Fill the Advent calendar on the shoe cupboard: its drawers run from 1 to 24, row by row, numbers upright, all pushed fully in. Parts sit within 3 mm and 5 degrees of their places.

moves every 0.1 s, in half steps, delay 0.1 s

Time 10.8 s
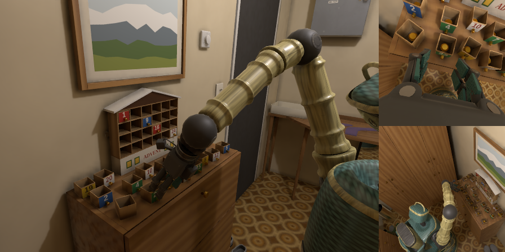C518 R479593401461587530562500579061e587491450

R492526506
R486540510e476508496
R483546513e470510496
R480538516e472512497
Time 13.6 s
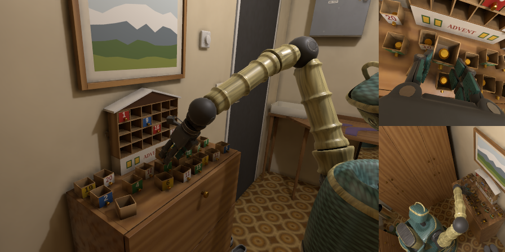C518 R481588445456582538566501575049e601496481

R522500604506506506500e541546594
R519498595506506506500e538544582
R513502589504504506500e537532559
R503502573e526520536
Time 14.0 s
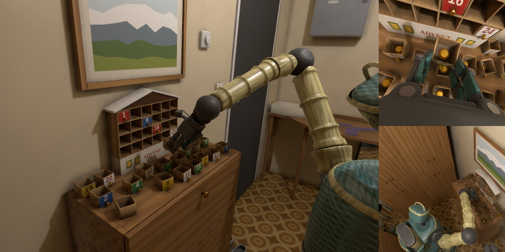C518 R485588468454578542569501573049e610506501

R495498553504502501500e514514521
R487498534
R485498518
R491498508
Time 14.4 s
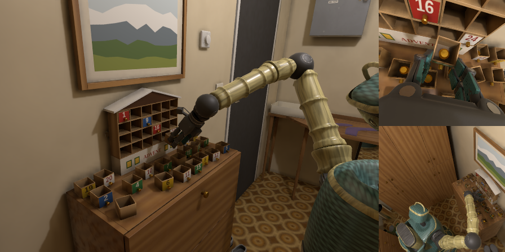C518 R485588480454577544570501572049e614509507

hold
R500500500499500502500
hold
hold
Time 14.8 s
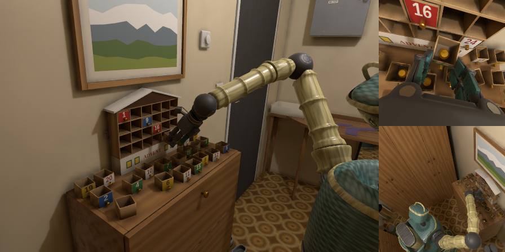C518 R483588482453577544570501572049e614510507

hold
hold
R499500497
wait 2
R501498498
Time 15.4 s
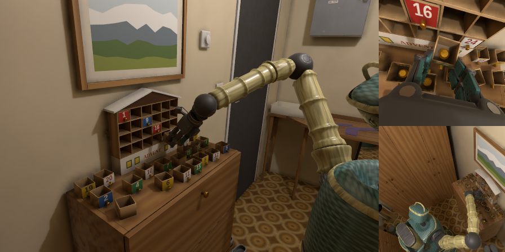C518 R483588481453577544570501572049e613510507

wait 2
R499500502
R498500506
R497498509
R497498509
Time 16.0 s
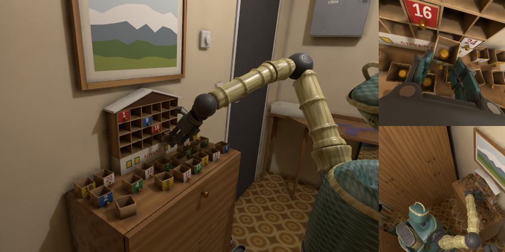C518 R483588482453577544570501572049e613510507

R494500506
R493504502
R492506497
R494508494
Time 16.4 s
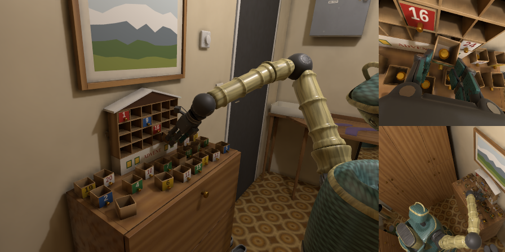C518 R482588484453577544570501572049e613510507

R496506494500498500500
R494502498497494497500
R493498502494492494500
R491496503494490494500
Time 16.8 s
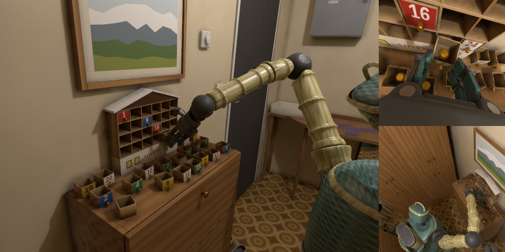C518 R482589484454577544570501572049e612510507

R490496505494490494500
R490496505494488494500
R490496505494488494500
R491496503494490494500e500520525
